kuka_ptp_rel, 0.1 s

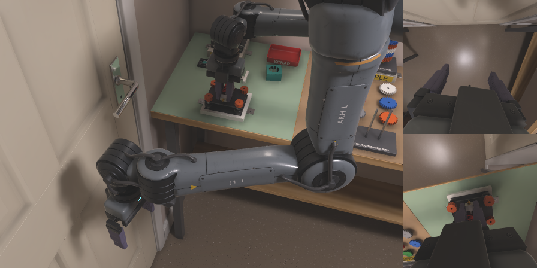R joints -3 -1 -13 94 -63 -91 -24, 344 -93 74, 0 0 -100, 98 18 0, 19. L joints -10 -6 31 101 -27 -90 -4, 330 380 70, 0 0 -100, 0 -100 0, 94. Torso joints 786. Base. Camera -23 729 852, 33 -61 -72, -88 -47 0

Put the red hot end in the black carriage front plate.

R: PTP_REL {A1 0.25, A2 0.64, A3 -0.68, A4 -0.42, A5 0.37, A6 0.74, A7 0.34}
R: GRIP(8.5)
